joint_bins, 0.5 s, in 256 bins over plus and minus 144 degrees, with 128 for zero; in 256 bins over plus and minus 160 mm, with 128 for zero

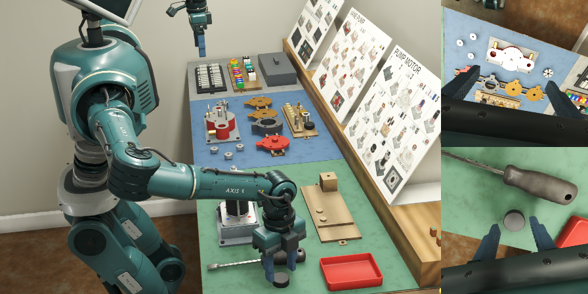R joints 95 84 -116 98 88 -70 79, 376 -490 35, 0 0 -100, 91 42 0, 50. L joints 0 116 18 120 -59 91 -146, 327 349 302, 0 0 -100, 0 100 0, 110. Torso joints 428. Base. Camera 153 -1460 845, 10 89 -45, 98 -15 -8

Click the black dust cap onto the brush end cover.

126 127 127 127 128 131 128 116 128 128 128 128 128 128 128 255 128 128 128 128
